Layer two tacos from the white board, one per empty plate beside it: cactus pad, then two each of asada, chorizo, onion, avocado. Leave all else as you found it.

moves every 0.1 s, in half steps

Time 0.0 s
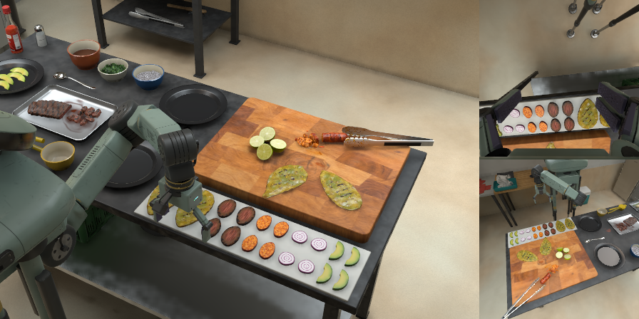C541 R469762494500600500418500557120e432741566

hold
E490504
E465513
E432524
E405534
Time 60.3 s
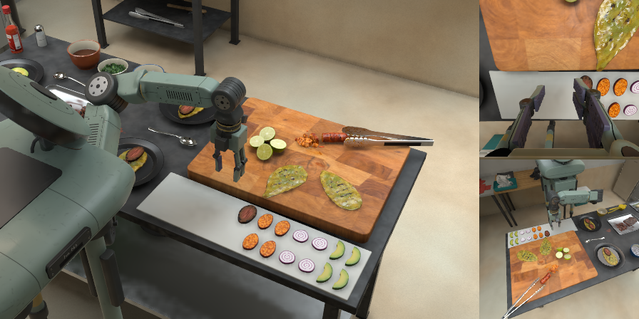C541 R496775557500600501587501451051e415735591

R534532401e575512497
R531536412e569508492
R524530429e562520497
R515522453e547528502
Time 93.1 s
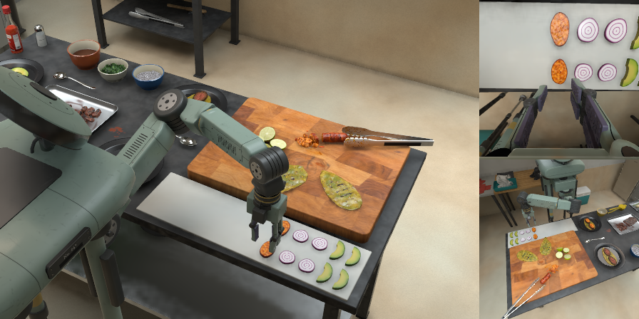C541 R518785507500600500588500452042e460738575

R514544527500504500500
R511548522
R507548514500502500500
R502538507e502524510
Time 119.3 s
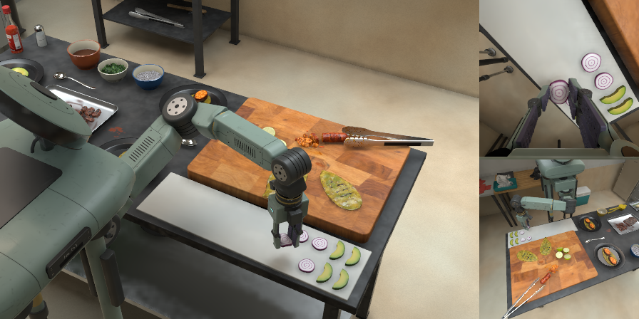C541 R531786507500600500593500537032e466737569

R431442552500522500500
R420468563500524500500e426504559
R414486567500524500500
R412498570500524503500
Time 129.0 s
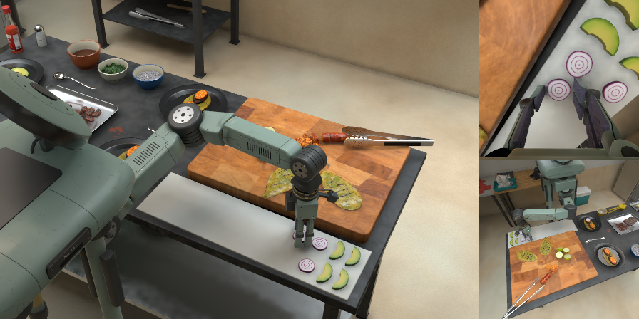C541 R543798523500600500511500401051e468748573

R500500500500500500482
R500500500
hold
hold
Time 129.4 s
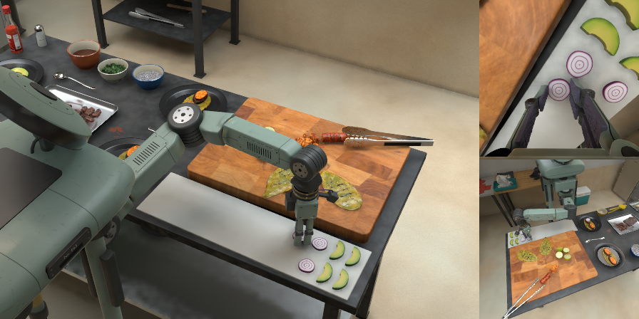C541 R543798523500600500511500401036e468748573

R500502500
R500502500500500500497
hold
hold
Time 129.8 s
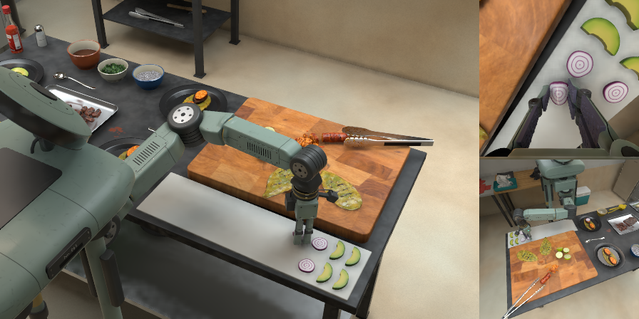C541 R543798524500600500511500401031e468748573

hold
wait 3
R500484500
R497460500
R489432507500494500500
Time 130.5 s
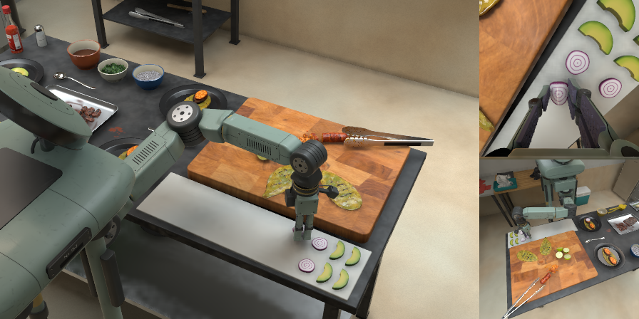C541 R542793523500600500512500401031e468746573

R477420515500486500500
R452426530500480500500
R428444544500478500500
R413466556500476500500
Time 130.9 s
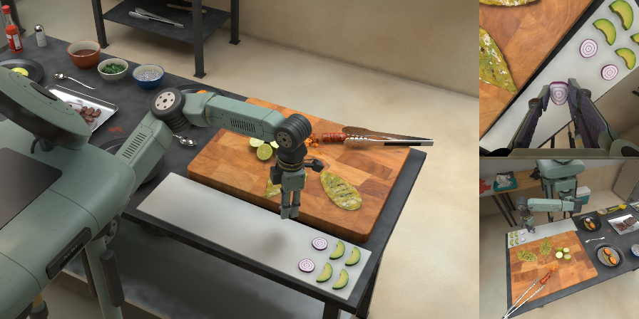C541 R531779531501600500526500403031e458738576

R409486557500476500500
R405498559500476503500e404500551
R405500559500476503500
R405500559499476502500
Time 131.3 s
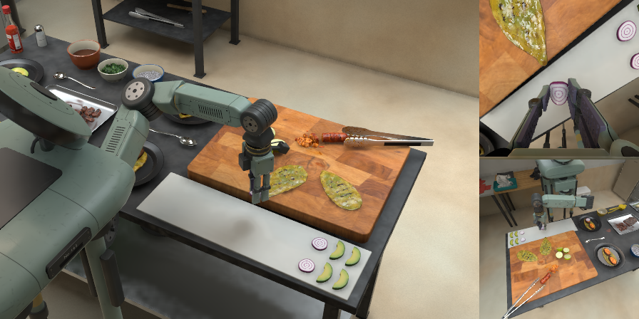C541 R511778543501600500542500409031e438736587

R405500559499476502500
R404502561499476502500
R404502561500474503500
R404502561500474503500e391518514
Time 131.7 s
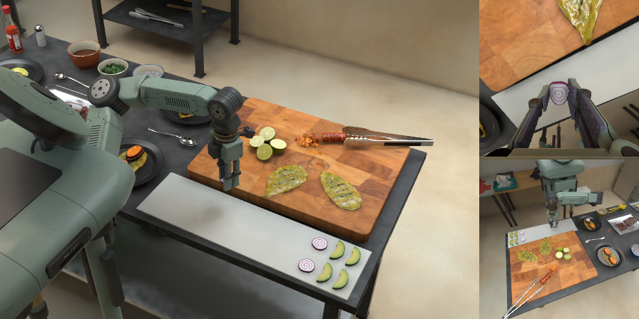C541 R491778555501600500558500418031e414738592

R405500559500476503500
R405502559499476502500
R405500559499476502500
R405500559500476503500
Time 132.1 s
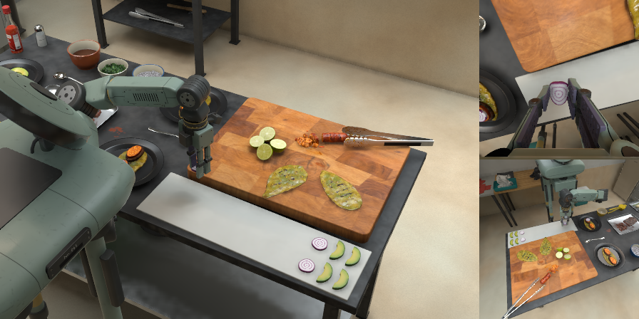C541 R474778566501600500570499428031e391743592

R406502558500476503500e393510469
R404502561500476503500e387498454
R404500561500476500500
R406498558500476500500e405504446
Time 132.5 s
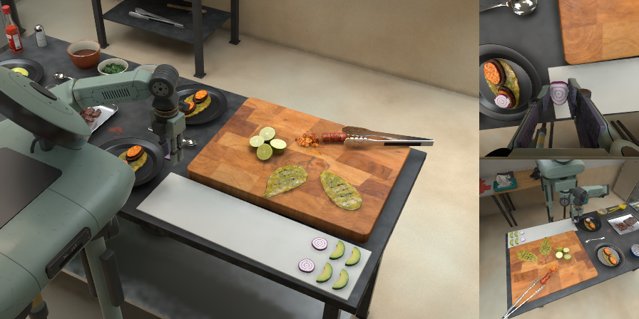C541 R454778578501600500581499441031e368745584

R413500556502478501500e414496440
R428500544500484503500e437496451
R448500532500490503500
R472502518
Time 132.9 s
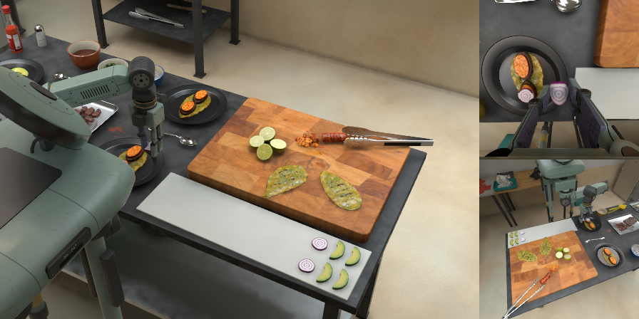C541 R438778588500600500588500452031e354745574

hold
R500500500500500500500
hold
R499500502
R490504512e490490487
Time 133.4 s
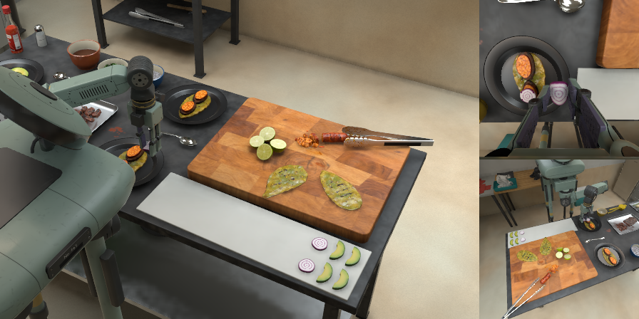C541 R437778589500600500588500452031e353746574

R480510525e482484475
R468516536e478498477
R460522545
R453528554e473522483
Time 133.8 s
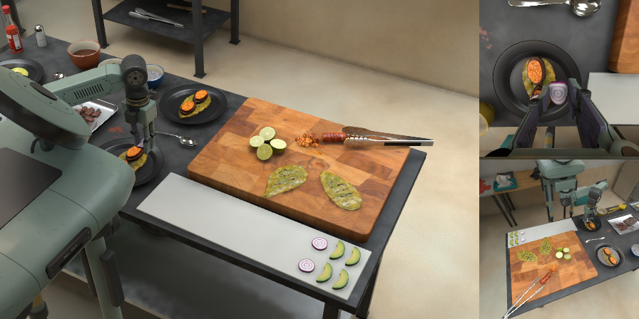C541 R432780594500600500588500452031e349746570

R452534556e473504473
R459540544e478502477
R472544531
R486540517
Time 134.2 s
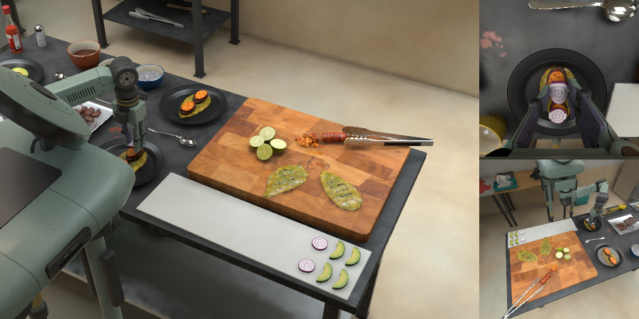C541 R423789605500600499588500452031e344748566

R496528505
R500514500
hold
R500502500
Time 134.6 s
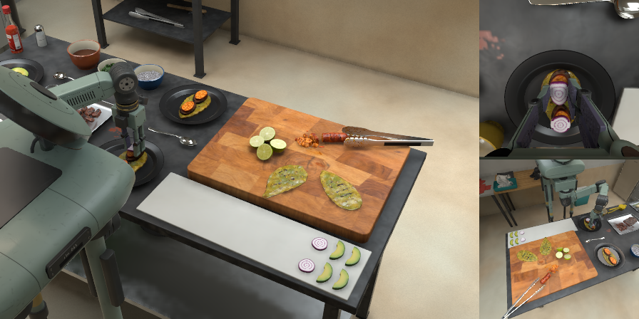C541 R422793606500600500588500452031e343750566

hold
R500500500500500500517
hold
hold
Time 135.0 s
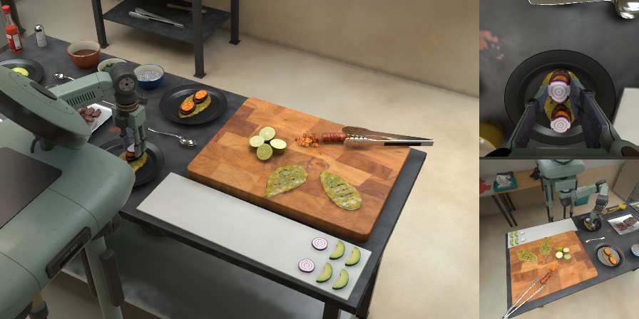C541 R422793606500600500588500452042e343750566

hold
hold
hold
R500496500
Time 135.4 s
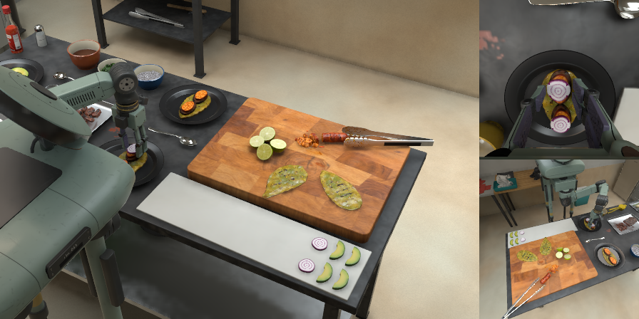C541 R422793606500600500588500452048e343750566

R501482498
R505464494
R525452476500498500500
R548450457500494500500
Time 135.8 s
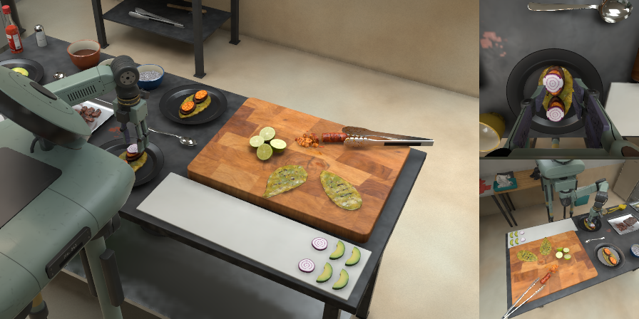C541 R426785603500600500588500453048e345746566

R568466439500492500500
R578482430500490500500
R582494425500490500500e548462524
R582500425500488500500e554486542
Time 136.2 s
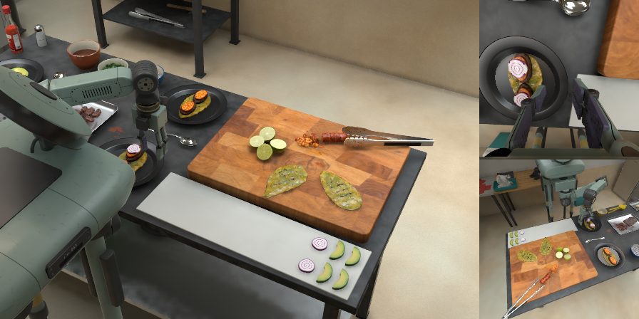C541 R442782588499600501591501460048e353737569

R584502426498488499500e562494548
R582502428498490499500e571500553
R582500425498490499500e581506559
R582500425498490499500e591506556
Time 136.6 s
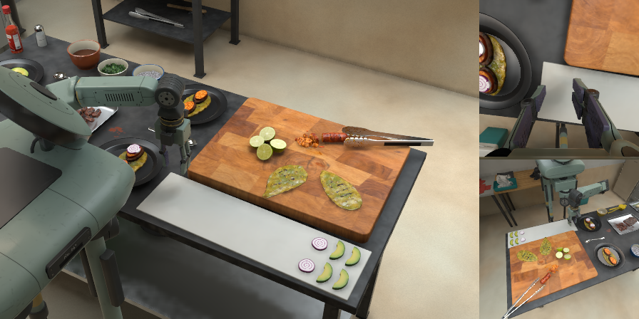C541 R457782574500600501594501466048e369737580

R581502427498490499500e599508553
R582502425498490499500e610512549
R582502425498490499500e613502536
R584502426498490499500e619500525
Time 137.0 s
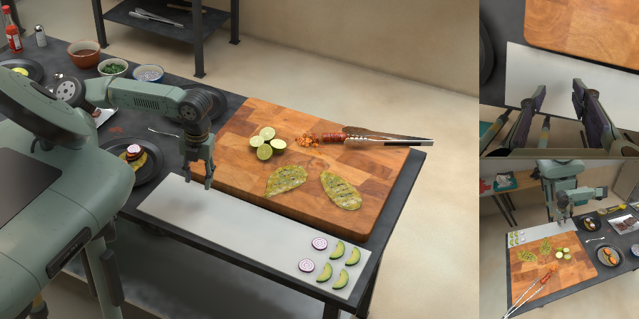C541 R476782557499600500597501474048e391737590

R584500426501488498500e623502518
R581502427501488498500e626512513
R582502425498490499500e619500497
R582502425498490499500e617500487
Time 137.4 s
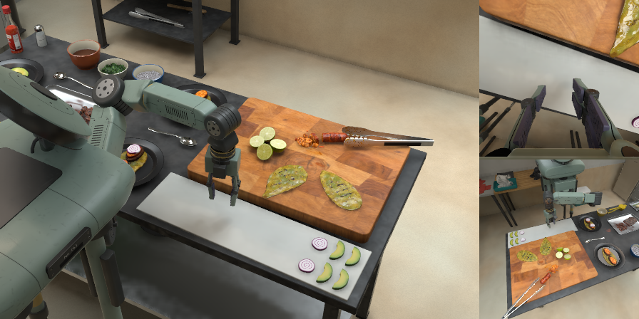C541 R491782543499600501598501481048e417737592

R582500425498490499500e617504480
R581500427500490497500e611502472
R582500428500490497500e612512468
R584500426500490497500e608510457
